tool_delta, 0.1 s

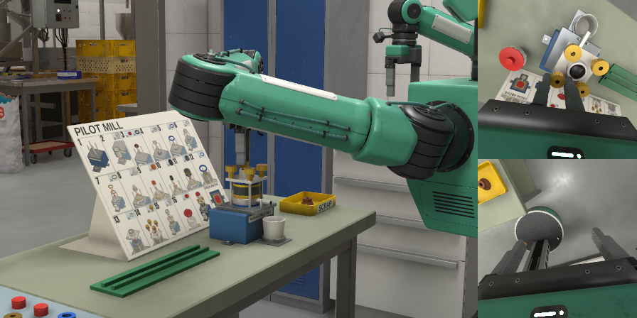R 440 136 1861, 1 100 0, 69 -1 72, 110. L 10 267 1543, 1 100 0, -29 0 -96, 23. Camera 440, 0 17 99, 100 0 0

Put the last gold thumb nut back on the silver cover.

R500500500 L500500501501500557477
